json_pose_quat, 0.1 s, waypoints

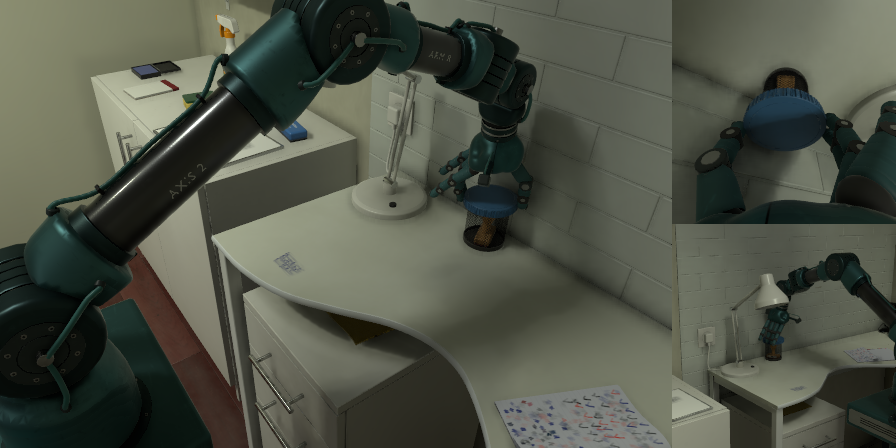R 791 17 108, 22 9 -97, -52 85 -3, 95, tips 0 -57 147, 35 104 128, 12 56 148, -12 57 148, -35 103 128. Camera 47 -533 628, 47 68 -56, 82 -57 0
{"arm": {"position": [0.791, 0.017, 0.108], "rotation": [0.119, -0.269, 0.956, 0.016], "gripper": 0.095, "thumb": [0.000, -0.057, 0.147], "index": [0.035, 0.104, 0.128], "middle": [0.012, 0.056, 0.148], "ring": [-0.012, 0.057, 0.148], "little": [-0.035, 0.103, 0.128]}}

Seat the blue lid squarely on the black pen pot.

{"arm": {"rotation": [0.120, -0.269, 0.956, 0.015], "gripper": 0.099, "thumb": [0.000, -0.059, 0.147], "index": [0.035, 0.103, 0.128], "middle": [0.012, 0.057, 0.148], "ring": [-0.012, 0.059, 0.148]}}
